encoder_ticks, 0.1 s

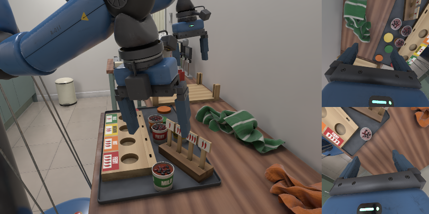R joints 33 2 113 8 -108 92, 412 -400 209, 17 4 -98, 84 -53 13, 94. L joints -25 34 75 2 -101 124, 602 -35 258, 12 -9 -99, -98 -15 -10, 94. Torso joints 845. Base. Camera 345 -754 400, 19 90 -39, 98 -21 -1
2429,2067,3338,2138,821,3090,94,1764,2436,2901,2070,902,3454,94,845,0,0,2048

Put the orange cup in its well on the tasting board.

2429,2067,3339,2138,821,3090,94,1765,2429,2909,2074,906,3460,94,845,0,0,2048
